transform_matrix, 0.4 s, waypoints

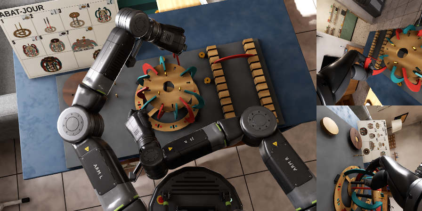R 361 248 169, 51 -25 -82, 62 77 15, 22, tips 15 28 124, 23 65 126, 6 65 125, -10 40 66, -22 39 60. L 579 150 268, 32 -11 -94, 32 95 0, 0, tips 14 -41 123, 23 -51 125, 5 -53 125, -10 -43 56, -22 -42 51. Base. Camera 138 191 1165, 27 1 -96, 0 -100 -1
right matrix: -0.595 0.620 0.512 0.361 0.584 0.771 -0.255 0.248 -0.553 0.147 -0.820 0.169; gripper: 0.022; thumb: 0.015 0.028 0.124; index: 0.023 0.065 0.126; middle: 0.006 0.065 0.125; ring: -0.010 0.040 0.066; little: -0.022 0.039 0.060
left matrix: -0.891 0.316 0.324 0.579 0.298 0.949 -0.106 0.150 -0.341 0.002 -0.940 0.268; gripper: 0.000; thumb: 0.014 -0.041 0.123; index: 0.023 -0.051 0.125; middle: 0.005 -0.053 0.125; ring: -0.010 -0.043 0.056; little: -0.022 -0.042 0.051
base: 0.000 0.000 0.000

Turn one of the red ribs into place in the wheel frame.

right matrix: -0.450 0.425 0.785 0.347 0.320 0.898 -0.303 0.218 -0.834 0.114 -0.540 0.150; middle: 0.006 0.066 0.125; ring: -0.010 0.041 0.067; little: -0.021 0.039 0.060
left matrix: -0.892 0.316 0.325 0.579 0.298 0.949 -0.106 0.150 -0.342 0.002 -0.940 0.268; thumb: 0.012 -0.056 0.117; index: 0.022 -0.048 0.123; middle: 0.005 -0.042 0.119; little: -0.021 -0.041 0.052
